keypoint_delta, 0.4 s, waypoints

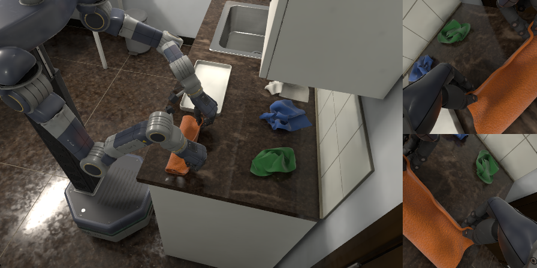R -5 811 508, -11 99 0, 99 11 5, 0, tips 14 37 125, 24 48 125, 5 49 127, -11 43 56, -22 42 51. L 31 811 686, -9 99 4, -88 -10 46, 0, tips 15 -38 126, 21 -52 126, 4 -48 126, -13 -48 122, -28 -49 109. Base. Camera 1761, 3 79 62, 100 -3 0

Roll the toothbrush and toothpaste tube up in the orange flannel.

R515508499485497498484500498t503522491i496491496m499489494r500500500l501499501 L514508496488497506488499506t501477491i499512495m500507496r500500500 B499499499
